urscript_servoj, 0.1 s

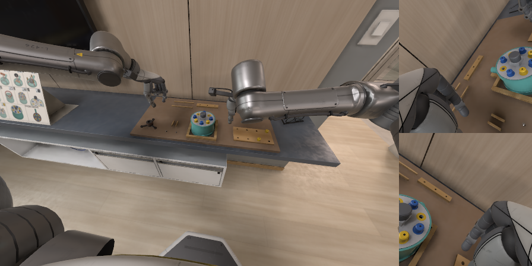R joints 87 48 -75 129 57 -94 103, 584 -46 134, 1 0 -100, 100 -7 1, 16, tips 15 28 134, 16 73 135, 7 47 80, -11 43 71. L joints 112 86 -110 127 84 -39 38, 596 261 169, 0 0 -100, -85 52 0, 19, tips 14 -26 134, 16 -75 135, 7 -47 80, -11 -43 72. Torso joints 539. Base. Head 9 45. Camera 135 14 480, 69 11 -71, 15 -99 0
servoj([1.5110, 0.8303, -1.3068, 2.2569, 0.9866, -1.6443, 1.8057]) # right
rq_move(216) # right
set_thumb([0.015, 0.028, 0.134]) # right
set_index([0.016, 0.073, 0.135]) # right
set_middle([0.007, 0.047, 0.080]) # right
set_ring([-0.011, 0.043, 0.071]) # right
servoj([1.9584, 1.4946, -1.9222, 2.2248, 1.4576, -0.6836, 0.6594]) # left
rq_move(208) # left
set_thumb([0.014, -0.026, 0.134]) # left
set_index([0.016, -0.075, 0.135]) # left
set_middle([0.007, -0.047, 0.080]) # left
set_ring([-0.011, -0.043, 0.072]) # left
set_torso([0.539])
set_base([0.000, 0.000, 0.0000])
set_head([0.1537, 0.7893])

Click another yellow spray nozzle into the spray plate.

servoj([1.4357, 0.9626, -1.3158, 2.3265, 0.9301, -1.5748, 1.7423]) # right
rq_move(217) # right
servoj([1.9569, 1.4940, -1.9234, 2.2247, 1.4541, -0.6826, 0.6611]) # left
rq_move(209) # left
set_thumb([0.015, -0.026, 0.134]) # left
set_ring([-0.011, -0.043, 0.071]) # left
set_base([0.000, 0.000, -0.0004])
